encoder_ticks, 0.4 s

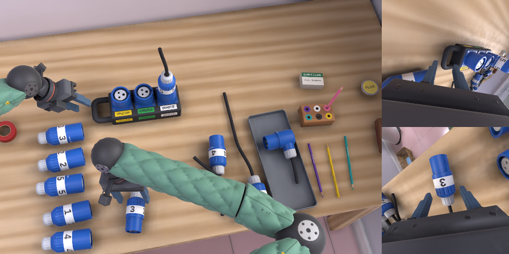R joints 66 70 -70 126 93 -111 78, 533 -393 53, -33 -15 -93, 33 91 -27, 68. L joints 88 4 -94 70 -70 56 51, 845 -315 75, -7 -57 -82, -11 -81 57, 36. Torso joints 564. Camera 178 -380 1346, 37 -16 -92, -29 -95 5
2800,2850,1249,3485,3101,789,2939,68,3051,2097,979,2845,1256,2686,2629,36,564

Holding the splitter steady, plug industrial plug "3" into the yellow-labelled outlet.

2776,2859,1240,3491,3075,813,2931,68,3027,2064,964,2816,1241,2662,2634,26,565
